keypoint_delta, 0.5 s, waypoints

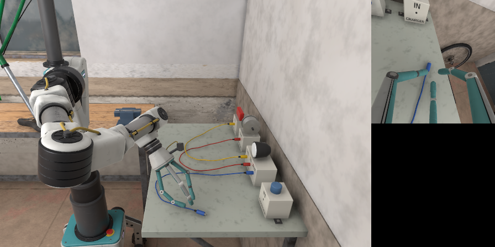R 18 644 660, 56 74 -38, -56 0 -83, 30, tips 0 -21 199, 19 10 200, -18 11 199. Base. Camera 696, 1 47 88, 100 -1 0

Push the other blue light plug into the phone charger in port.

R513507497496501496501501504t500500500i500500500m500500500 B500500500
